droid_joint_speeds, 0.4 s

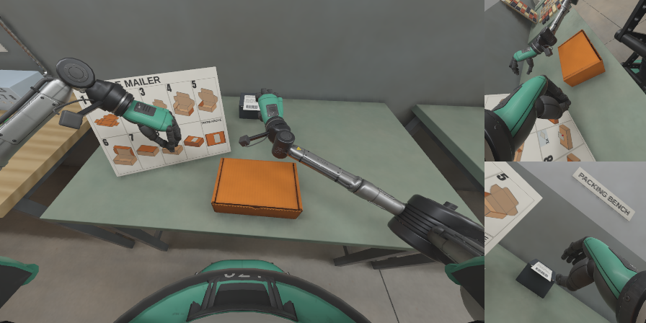R joints 42 33 -59 100 -41 -45 86, 633 -64 989, 82 10 -57, 56 11 82, 34, tips 15 22 124, 21 71 125, 4 72 125, -12 72 121, -27 74 109. L joints 42 59 -30 110 99 -84 -48, 424 208 997, -1 0 -100, -9 100 0, 0, tips 13 -49 122, 18 -53 126, 3 -49 125, -13 -51 122, -27 -53 109. Torso joints 290. Base. Head 0 48. Camera 114 1 1337, 61 0 -79, 0 -100 0

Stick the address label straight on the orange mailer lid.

[0.00, 0.00, 0.00, 0.00, 0.00, 0.00, 0.00, 0.64, 0.000, 0.000, 0.000, 0.000, 0.000, 0.000, 0.000, 0.000, 0.000, 0.000, 0.000, 0.000, 0.000, 0.000, 0.000, 0.00, 0.01, 0.00, 0.00, 0.00, 0.00, 0.00, 1.00, 0.001, -0.001, -0.001, 0.000, 0.004, -0.003, 0.000, 0.000, 0.000, 0.000, 0.000, 0.000, 0.000, 0.000, 0.000, 0.000, 0.069, 0.003, 0.040, 0.00, 0.00]
